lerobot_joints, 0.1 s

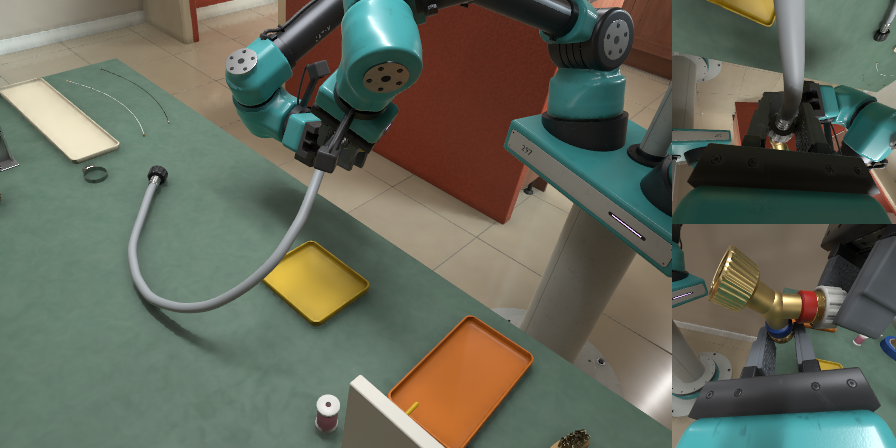R joints -3 63 56 59 100 43, 685 -27 172, -45 89 -6, 83 44 33, 25. L joints -20 50 68 8 61 50, 723 -1 218, -2 -45 -89, 56 -74 37, 33. Camera 1038 581 617, -37 -67 -64, -90 43 6
{"right_j1.pos": -3.2, "right_j2.pos": 63.5, "right_j3.pos": 56.4, "right_j4.pos": 58.6, "right_j5.pos": 99.5, "right_j6.pos": 42.6, "right_grip.pos": 27, "left_j1.pos": -19.6, "left_j2.pos": 50.1, "left_j3.pos": 67.9, "left_j4.pos": 8.0, "left_j5.pos": 61.2, "left_j6.pos": 49.8, "left_grip.pos": 35}

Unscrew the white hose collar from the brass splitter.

{"right_j1.pos": -3.3, "right_j2.pos": 63.5, "right_j3.pos": 56.4, "right_j4.pos": 58.4, "right_j5.pos": 99.5, "right_j6.pos": 42.5, "right_grip.pos": 0, "left_j1.pos": -22.1, "left_j2.pos": 57.2, "left_j3.pos": 55.6, "left_j4.pos": -2.5, "left_j5.pos": 81.5, "left_j6.pos": 61.6, "left_grip.pos": 0}
